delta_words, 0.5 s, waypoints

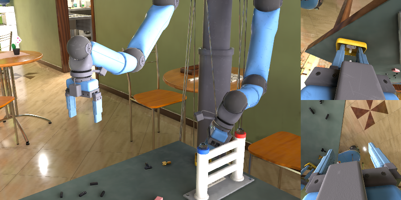R -221 396 1046, 0 100 0, -88 0 48, 94. L 175 558 1057, -42 91 6, -12 1 -99, 34. Camera 580, 0 31 95, 100 2 0

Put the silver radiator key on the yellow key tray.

R right 0 tipaway 0 L left 2 up 39 away 3 tipnear 1 cw 1
